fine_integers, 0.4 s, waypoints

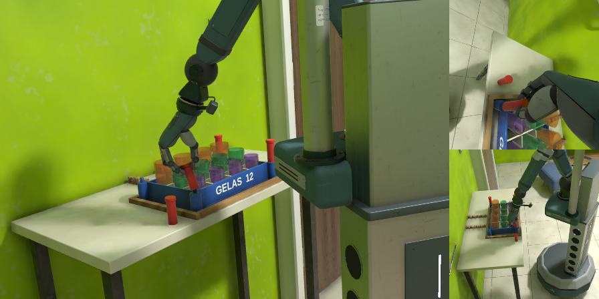R 274 372 120, 16 -28 -95, 12 96 -26, 15, tips 15 30 124, 22 61 125, 4 60 125. Base. Camera -848 504 411, 96 -19 -22, -22 -97 -8
27363,37241,12022,1377,29300,-4057,1534,1504,2998,12412,2163,6060,12544,366,6006,12529,0,0,0

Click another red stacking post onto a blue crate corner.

26757,36114,11654,1856,28344,-691,49,1602,3749,12234,2085,5495,12324,393,5725,12401,-1,1,0
